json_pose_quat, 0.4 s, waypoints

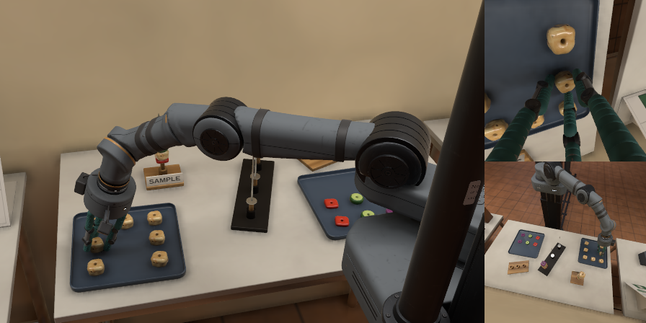R 506 607 32, 19 27 -94, -58 81 12, 36. Base. Camera -481 524 939, 79 -20 -58, -23 -97 2
{"arm": {"position": [0.506, 0.607, 0.032], "rotation": [0.131, -0.293, 0.941, 0.103], "gripper": 0.036}, "base": [0.000, 0.000, 0.000]}

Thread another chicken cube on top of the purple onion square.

{"arm": {"position": [0.510, 0.572, 0.087], "rotation": [0.135, -0.282, 0.945, 0.098], "gripper": 0.028}}
